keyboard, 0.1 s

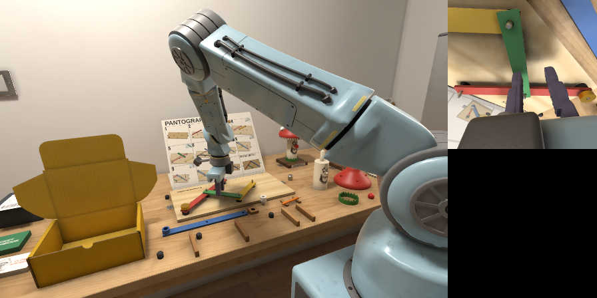R -26 345 688, -1 100 0, -27 0 -96, 29. Base. Camera 403, -1 29 96, 100 5 0

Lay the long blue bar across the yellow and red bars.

> a9 r1 s22 q7 z3
